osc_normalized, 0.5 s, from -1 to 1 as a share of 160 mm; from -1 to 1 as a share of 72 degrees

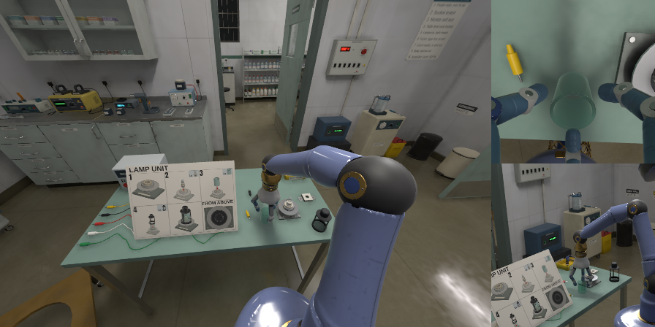R 475 44 880, -1 0 -100, -40 -92 0, 60, tips 0 -38 146, 33 19 147, -33 19 146. Camera 28 148 1467, 81 -2 -59, -3 -100 0

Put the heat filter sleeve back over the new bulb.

[-0.003, 0.000, -0.024, 0.000, 0.000, 0.000, 0.36, 0.000, 0.038, 0.000, -0.037, -0.022, 0.000, 0.027, -0.018, 0.000]
